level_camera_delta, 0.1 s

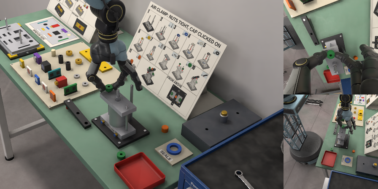R -79 825 1160, 0 100 0, 95 0 30, 21, tips 0 -23 175, 30 97 176, 0 21 177, -30 96 175. Base. Camera 981, 2 60 80, 100 -4 0

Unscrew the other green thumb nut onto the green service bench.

R500500500500447501485t500516494i500498501m500474489r500499501 B500500500
